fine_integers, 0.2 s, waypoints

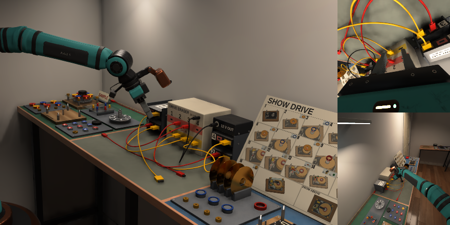R 453 -600 133, 38 -33 -86, 67 74 1, 40. Camera -761 -1619 576, 77 58 -27, 61 -79 3
45309,-59951,13258,9483,24577,-2461,4028

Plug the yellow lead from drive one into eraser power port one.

41755,-63139,12597,12119,23488,-3338,4028
